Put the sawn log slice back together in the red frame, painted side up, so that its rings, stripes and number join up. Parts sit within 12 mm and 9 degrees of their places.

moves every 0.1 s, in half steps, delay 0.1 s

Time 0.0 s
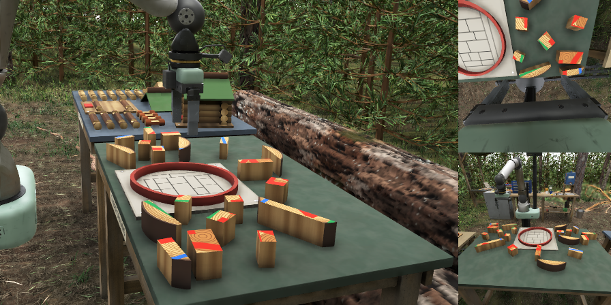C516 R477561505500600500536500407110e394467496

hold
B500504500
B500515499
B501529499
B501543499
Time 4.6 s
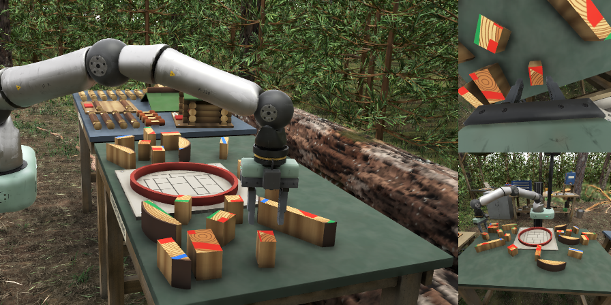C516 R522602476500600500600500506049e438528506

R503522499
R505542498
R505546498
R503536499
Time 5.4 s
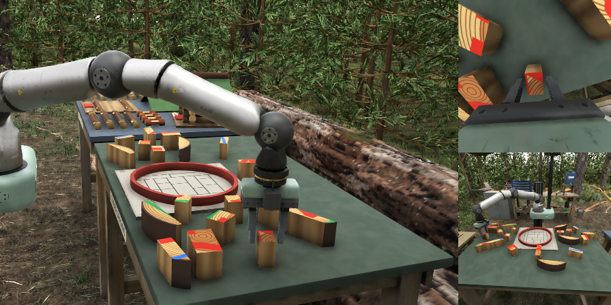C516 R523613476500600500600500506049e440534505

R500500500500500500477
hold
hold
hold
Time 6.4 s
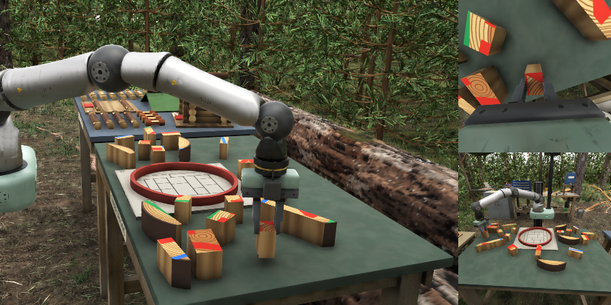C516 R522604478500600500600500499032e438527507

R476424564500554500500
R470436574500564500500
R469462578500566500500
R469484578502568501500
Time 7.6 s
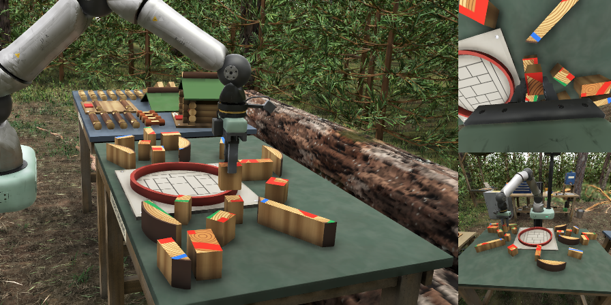C516 R502590527500600500507500400032e422492542

R469500578500568500500e476482562
R469498578500568500500
R470498579500568500500
R469500578499568502500
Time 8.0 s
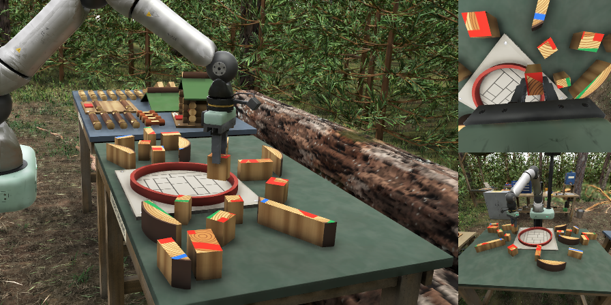C516 R495590545501600500456500410032e416488555

R469502578499566502500
R469502578502566501500
R470506574500566500500
R472510569500562500500
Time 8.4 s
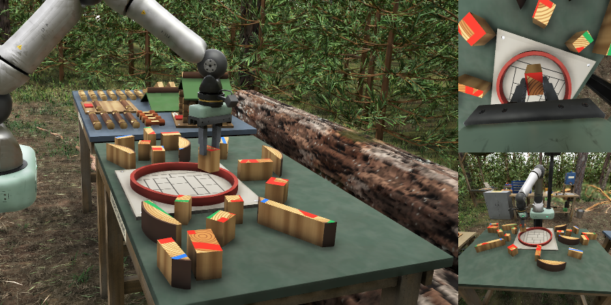C516 R488591561500600500418500443032e410486566

R480512552500546500500
R486508533500530500500
R494504517500514500500
hold
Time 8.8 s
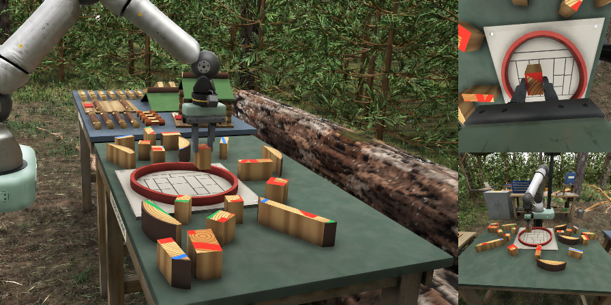C516 R485593570500600500407500464032e408487571

hold
hold
hold
R500518500500502500500
R500536500
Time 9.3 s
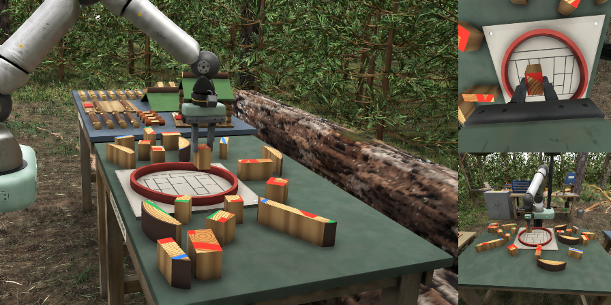C516 R485593570500600500406500465032e408487572

R500550500
R498556499
R499550502501500498500
R500540500
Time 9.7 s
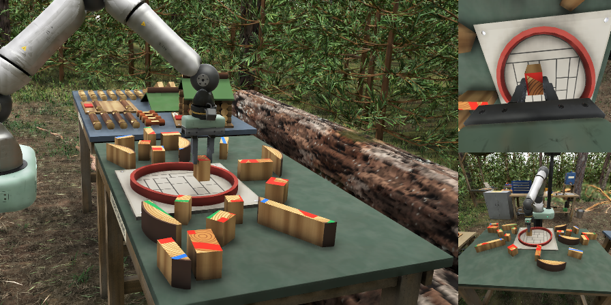C516 R485604570500600500406500465032e413492573

R500530500
R500522500
R500512500
R500506500
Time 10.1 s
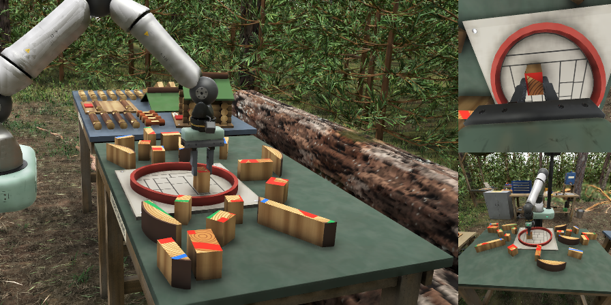C516 R485610570500600500406500465032e415494574

hold
hold
hold
R500502500500500500510
hold
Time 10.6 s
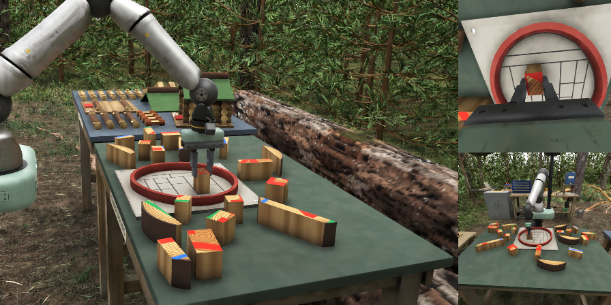C516 R485610570500600500406500465032e415494574

hold
hold
R500486500
R500464500
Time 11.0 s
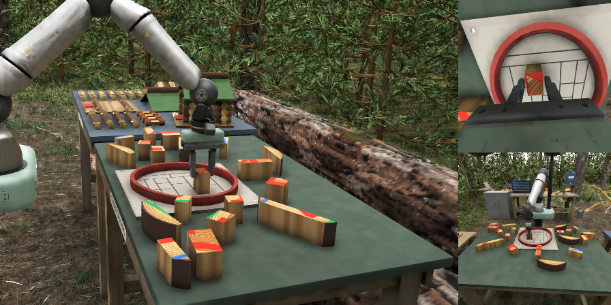C516 R485610570500600500406500465042e415494574

R499454502
R497460508
R492474529500500500540
R481488559500500500540
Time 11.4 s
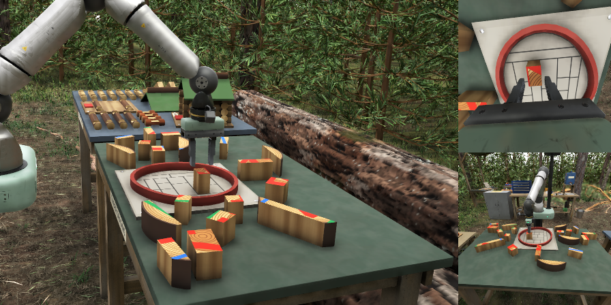C516 R484601573501600500406501465054e410490574

R475498584499500502529
R471502596
R469502601
R469500601
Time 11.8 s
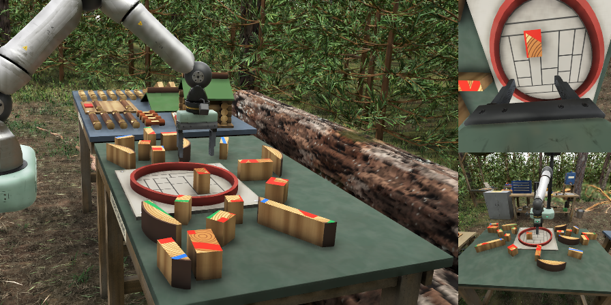C516 R478601593500600500406500465083e405490582

R471500602
R471500600
R469500601
R469500600
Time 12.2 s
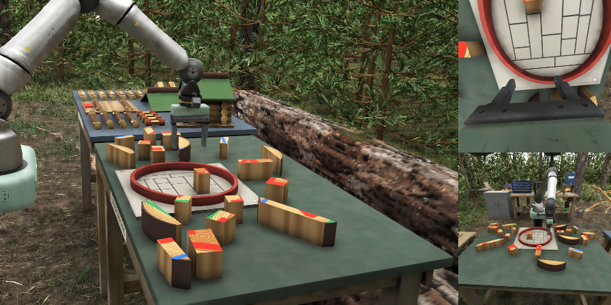C516 R471601615500600500406500465083e399493591

R469500600501502498500
R469500600e475524546
R469500601e478530545
R471500602e484532541
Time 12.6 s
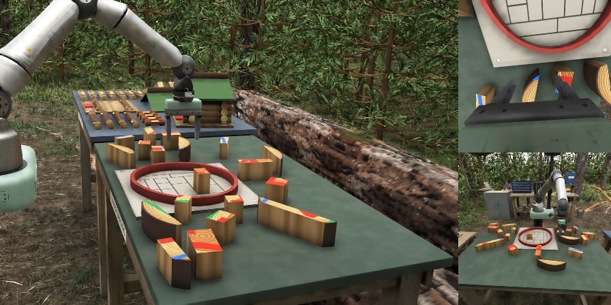C516 R464601637500600500406500466083e394498601

R471500600e486534540
R469500600e488536540
R469502600e491540539
R469502600e492546540
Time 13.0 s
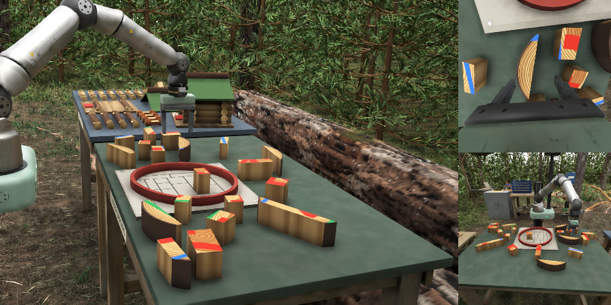C516 R458601659500600500406500466083e391506609

R470504598e495552539
R471506596e498558537
R477508579502502501500
R483508555
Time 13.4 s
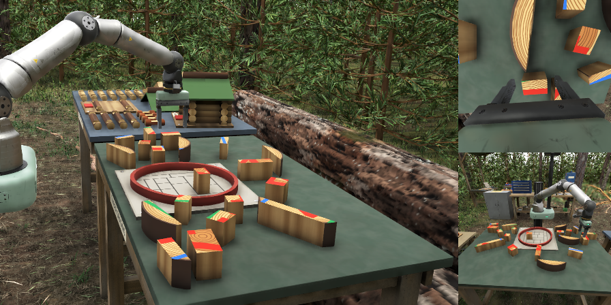C516 R451602680500600500406500467083e391518617

R491504531
hold
hold
hold
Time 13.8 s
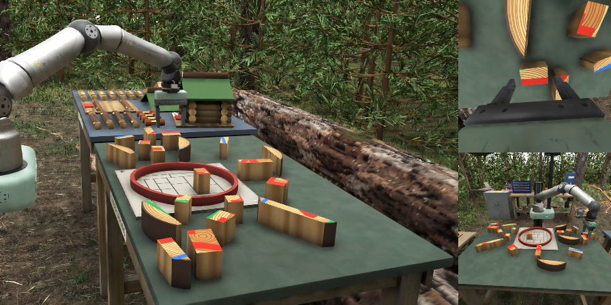C516 R450603683500600500406500467083e391521619

R500500500
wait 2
R501520503
R501540503500498500500
R501544503
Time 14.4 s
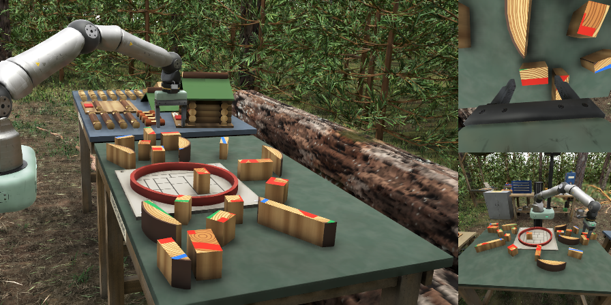C516 R450606684500600500406500467083e392524619

R499534502
R499524502
R500516500
R500506500
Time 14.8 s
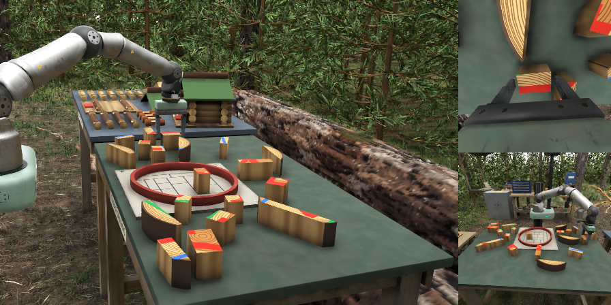C516 R450613684500600500406500466083e392526620

R500502500
R500500500500500500476
hold
hold
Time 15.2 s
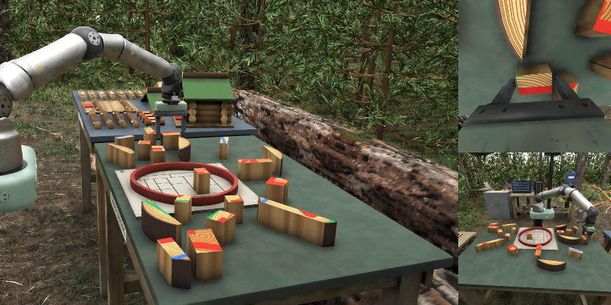C516 R450613684500600500406500466068e392526620

hold
hold
hold
R500476500500500500490
R501448498
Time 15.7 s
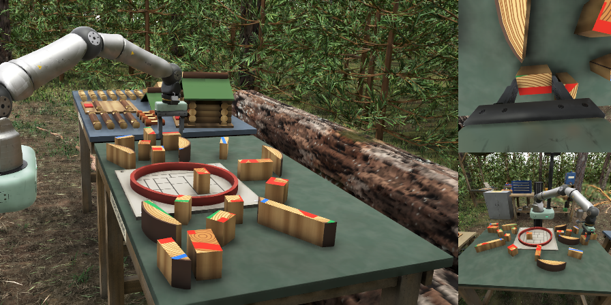C516 R450612684500600500406500466066e392526620

R504428489500496500500
R511424474500490500500
R522426450500478500500
R529436428497470501500
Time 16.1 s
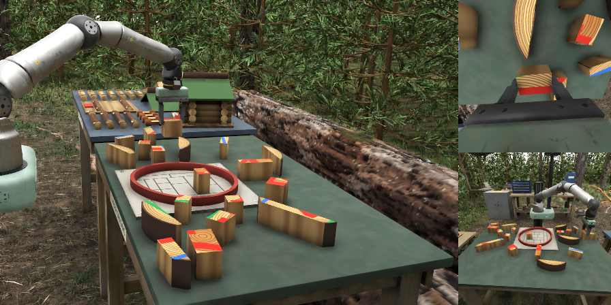C516 R453596678500600501409501458066e392515615

R533460416497466501500
R534484414500464500500
R534496414500464500500
R534498414500464500500
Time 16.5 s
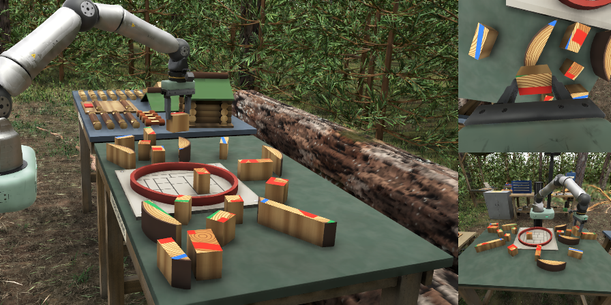C516 R460590660500600500424500435066e394503605

R534500414500464500500
R534500414498464499500
R536500415498464499500
R536498415500466500500
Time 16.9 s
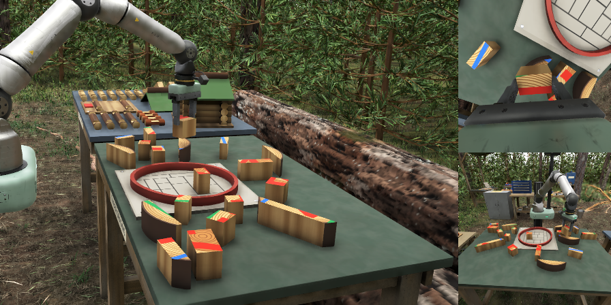C516 R468590641501600500444500417066e398496596

R534498414499466502500
R534500414500464500500e520484462
R533500416500464500500
R533498416500464500500
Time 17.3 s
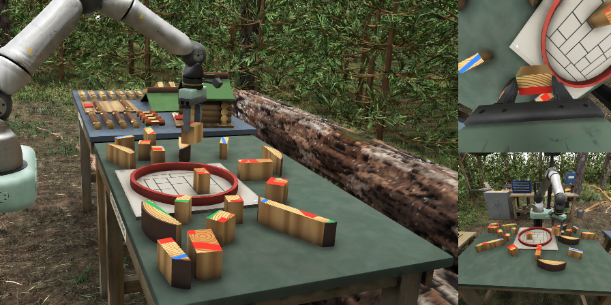C516 R475590622500600500468500405066e402492586

R536498415500464500500
R534500414498464499500
R534500414498464499500
R534500414500464500500
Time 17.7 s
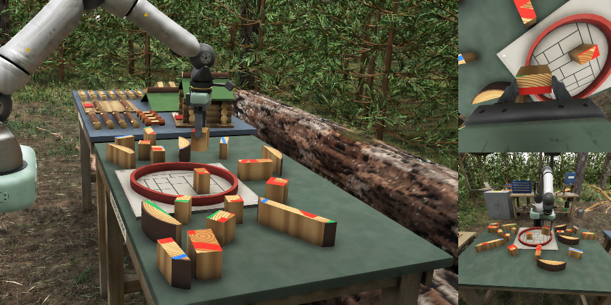C516 R483590603500600500496500400066e407490577

R536500415500466500500
R535500417500466500500
R533506418500466500500
R531510424500468500500
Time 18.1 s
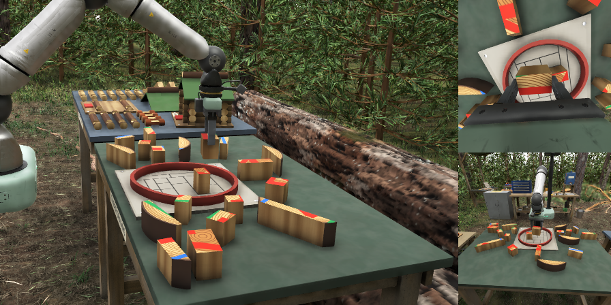C516 R491591585500600500522500402066e413489567

R522510442500476500500
R514508465500484500500
R506504483498492499500
hold
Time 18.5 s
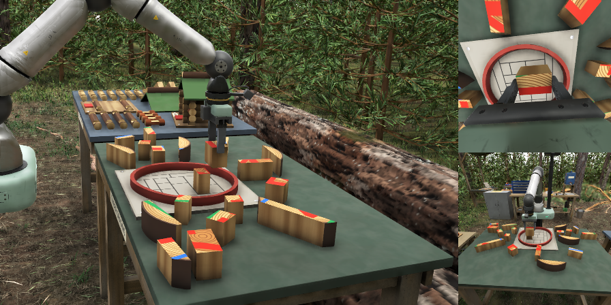C516 R494593576500600500535500406066e416490562

hold
hold
hold
R500518500
R500536500502498501500
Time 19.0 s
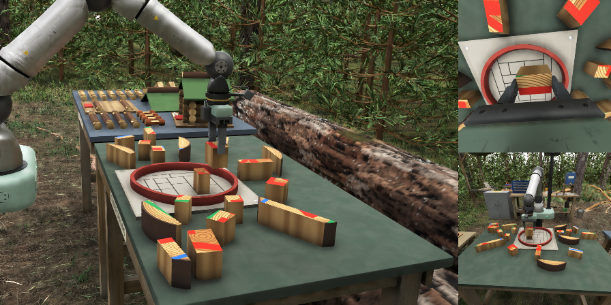C516 R494593576500600500535500406066e416491563

R500550500
R498554499500500500500
R496550499
R496542499
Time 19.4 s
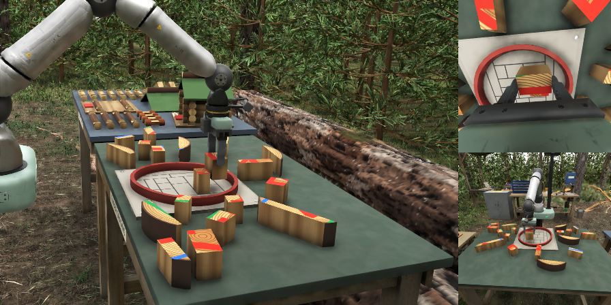C516 R494604576500600500535500406066e421495563

R496530499
R498520499
R498510499
R498506499
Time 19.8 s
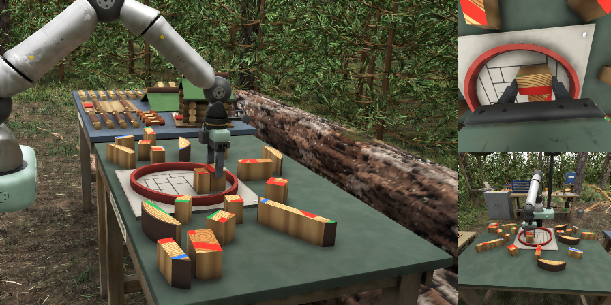C516 R493610575500600500535500406066e422497564

hold
R500500500
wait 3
R500500500500500500510
hold
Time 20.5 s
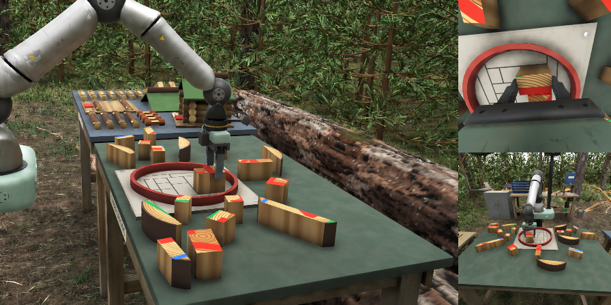C516 R493611575500600500535500406066e422497564

hold
hold
R500496500
R500478500
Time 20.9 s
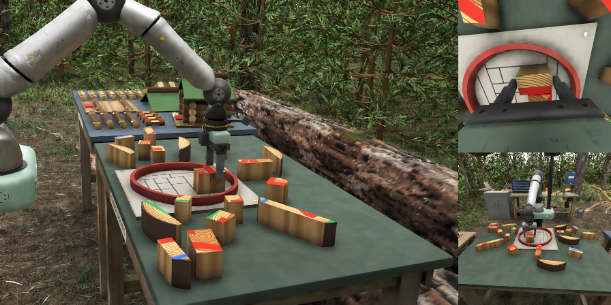C516 R493610575500600500535500406076e422497564

R501458498
R500454494500498500500
R501464484500496500485
R504480453500488500500
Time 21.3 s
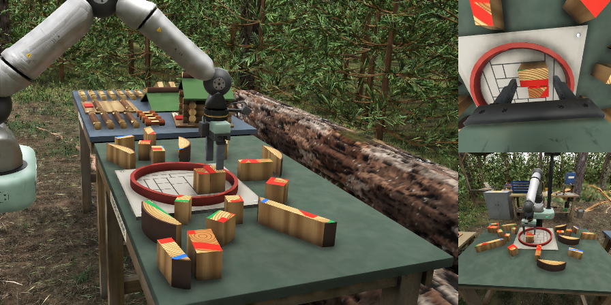C516 R493602574500600500537500407070e419493562

R505494419500480500500
R508500397500474500500
R509500391500472500500
R508500391500472500500
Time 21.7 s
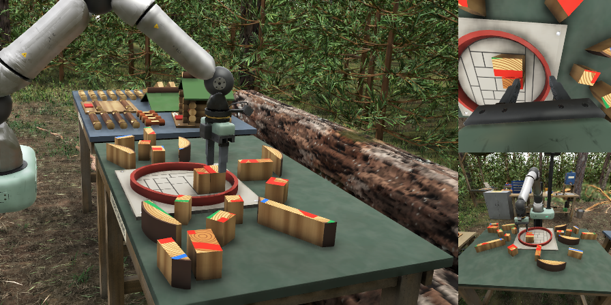C516 R495601553500600500553500415061e420491551

R509500389500472500500e510502448
R509500389500472500500
R509500389500472500500
R507502388500472500500
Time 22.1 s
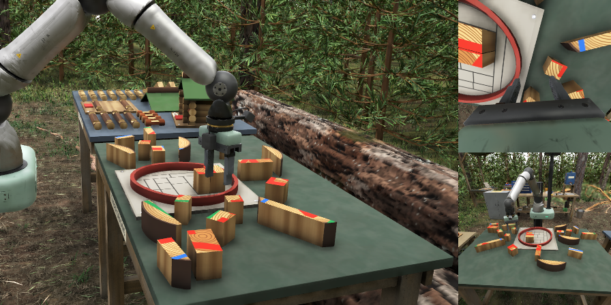C516 R497601529500600500570500428061e422492538

R509502391500472500500
R509504391498472499500
R508508399498474499500
R505508425500480500500
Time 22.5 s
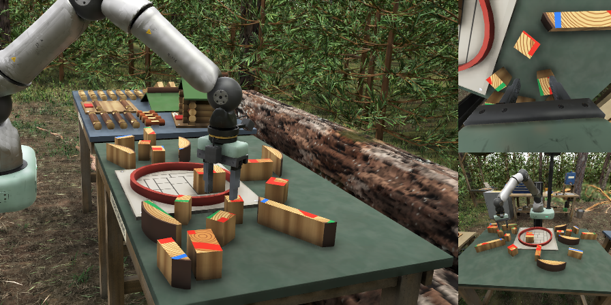C516 R499602505500600500583500445061e424496525

R504506451500488500500
R503502478500494500500
R500502494
hold
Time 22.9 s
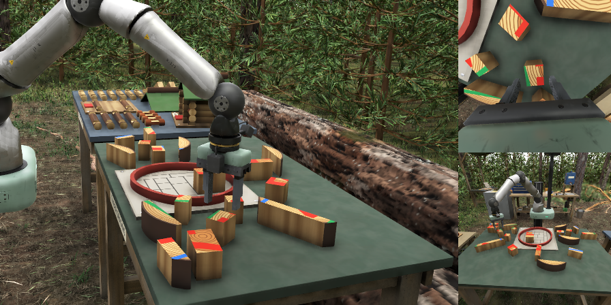C516 R499603499500600500586501450061e425498521

hold
hold
R500520500
R500538500
R500544500
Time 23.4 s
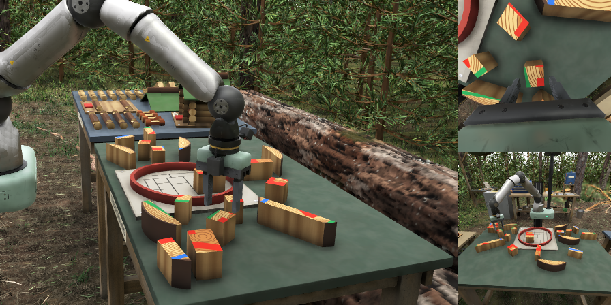C516 R499607499500600500586500450061e426500520

R499536502
R499526502
R500514500
R498506499
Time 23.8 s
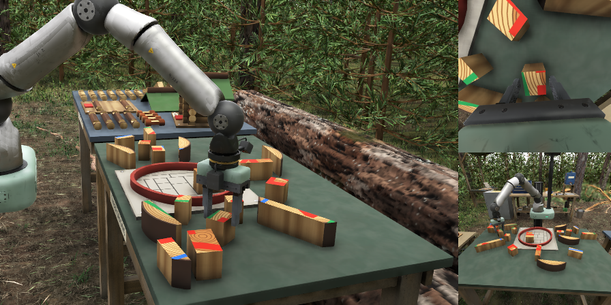C516 R499613499500600500586501450061e428502520

R500502500
hold
R500500500498500499476
hold
R500500500500500500500
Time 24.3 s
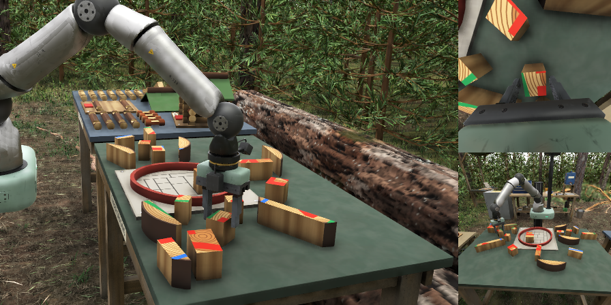C516 R499613499500600500586500450045e428502520

hold
hold
hold
R499476502500500500490
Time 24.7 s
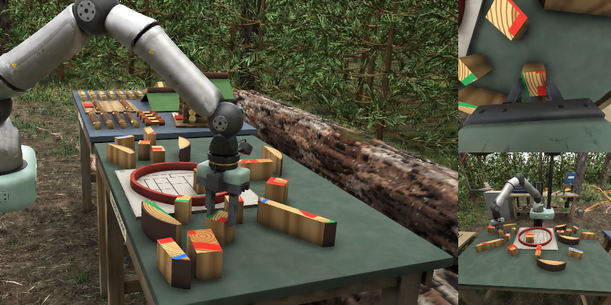C516 R499613499500600500586500450044e428502520

R500448506500504500500
R497428527500520500500
R494422553500536500500
R491426575500550500500
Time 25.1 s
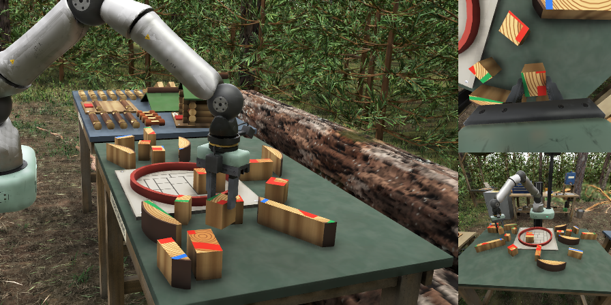C516 R498599505500600500578500438044e423495526

R489436587500562500500
R489462593500566500500
R489484593502566501500
R489496593502566501500
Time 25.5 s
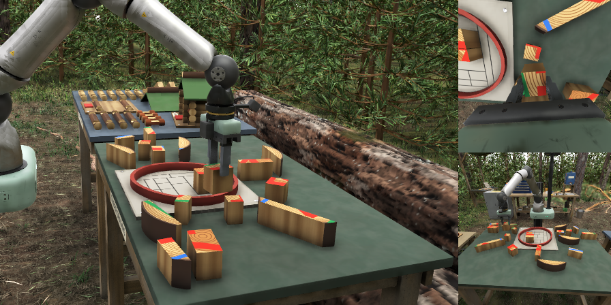C516 R496590525500600500540500408044e418488539

R489500593500566500500
R489500593500566500500
R489500593500566500500
R489500592500566500500
